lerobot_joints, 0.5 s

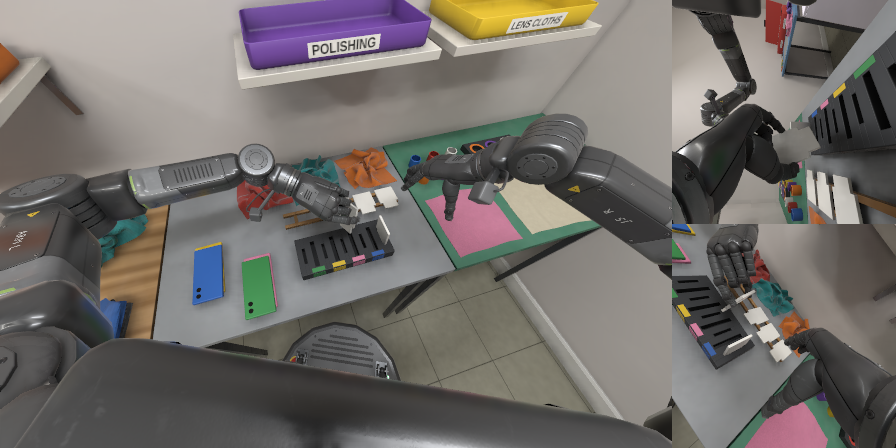R joints 69 55 -62 120 -106 67 -168, 436 -146 154, 0 0 -100, 65 76 0, 96, tips 15 -12 123, 21 106 124, 4 106 125, -13 107 122, -28 104 102. L joints 71 50 -84 108 135 -41 -121, 407 32 114, 37 -63 -68, 68 68 -25, 34, tips 14 -13 124, 14 -80 125, 6 -45 63, -10 -43 56, -22 -42 51. Torso joints 261. Base. Head 8 54. Camera 97 10 555, 52 8 -85, 14 -99 -1
{"right_j1.pos": 69.0, "right_j2.pos": 55.2, "right_j3.pos": -61.6, "right_j4.pos": 120.4, "right_j5.pos": -105.9, "right_j6.pos": 67.2, "right_j7.pos": -168.3, "right_grip.pos": 100, "right_thumb_x.pos": 14.9, "right_thumb_y.pos": -12.0, "right_thumb_z.pos": 123.1, "right_index_x.pos": 21.1, "right_index_y.pos": 105.6, "right_index_z.pos": 124.2, "right_middle_x.pos": 3.9, "right_middle_y.pos": 106.3, "right_middle_z.pos": 125.3, "right_ring_x.pos": -12.5, "right_ring_y.pos": 106.7, "right_ring_z.pos": 121.6, "right_little_x.pos": -28.2, "right_little_y.pos": 104.4, "right_little_z.pos": 102.2, "left_j1.pos": 71.0, "left_j2.pos": 50.4, "left_j3.pos": -84.0, "left_j4.pos": 107.7, "left_j5.pos": 134.8, "left_j6.pos": -41.3, "left_j7.pos": -121.1, "left_grip.pos": 36, "left_thumb_x.pos": 14.2, "left_thumb_y.pos": -13.0, "left_thumb_z.pos": 124.2, "left_index_x.pos": 14.3, "left_index_y.pos": -79.9, "left_index_z.pos": 125.3, "left_middle_x.pos": 6.1, "left_middle_y.pos": -44.9, "left_middle_z.pos": 62.7, "left_ring_x.pos": -10.2, "left_ring_y.pos": -42.7, "left_ring_z.pos": 56.0, "left_little_x.pos": -21.8, "left_little_y.pos": -41.8, "left_little_z.pos": 50.8, "t1.pos": 260.6, "forward.pos": 0.0, "left.pos": 0.0, "turn_left.pos": 0.0, "pan.pos": 8.0, "tilt.pos": 54.0}

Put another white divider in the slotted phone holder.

{"right_j1.pos": 69.0, "right_j2.pos": 55.2, "right_j3.pos": -61.5, "right_j4.pos": 120.4, "right_j5.pos": -105.9, "right_j6.pos": 67.2, "right_j7.pos": -168.3, "right_grip.pos": 100, "right_thumb_x.pos": 14.9, "right_thumb_y.pos": -12.0, "right_thumb_z.pos": 123.1, "right_index_x.pos": 21.1, "right_index_y.pos": 105.6, "right_index_z.pos": 124.3, "right_middle_x.pos": 3.9, "right_middle_y.pos": 106.3, "right_middle_z.pos": 125.3, "right_ring_x.pos": -12.6, "right_ring_y.pos": 106.7, "right_ring_z.pos": 121.6, "right_little_x.pos": -28.2, "right_little_y.pos": 104.3, "right_little_z.pos": 102.2, "left_j1.pos": 64.2, "left_j2.pos": 47.5, "left_j3.pos": -78.7, "left_j4.pos": 108.0, "left_j5.pos": 133.2, "left_j6.pos": -44.8, "left_j7.pos": -139.7, "left_grip.pos": 20, "left_thumb_x.pos": 15.3, "left_thumb_y.pos": -35.9, "left_thumb_z.pos": 120.3, "left_index_x.pos": 16.8, "left_index_y.pos": -57.5, "left_index_z.pos": 121.3, "left_middle_x.pos": 6.1, "left_middle_y.pos": -45.0, "left_middle_z.pos": 62.7, "left_ring_x.pos": -10.6, "left_ring_y.pos": -42.2, "left_ring_z.pos": 55.7, "left_little_x.pos": -21.3, "left_little_y.pos": -41.8, "left_little_z.pos": 50.7, "t1.pos": 260.6, "forward.pos": 0.0, "left.pos": 0.1, "turn_left.pos": 0.0, "pan.pos": 8.0, "tilt.pos": 54.0}
